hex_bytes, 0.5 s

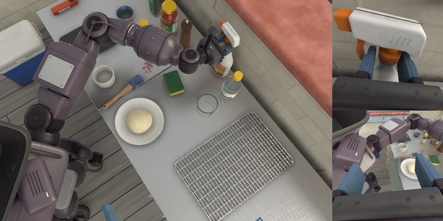R -184 657 -68, -42 18 89, 87 -20 45, 94. L 220 829 518, 84 17 52, 52 3 -85, 42. Camera 1899, -1 95 30, 100 1 0

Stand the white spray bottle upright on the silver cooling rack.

8008007FF800800800000804807804800800800C40
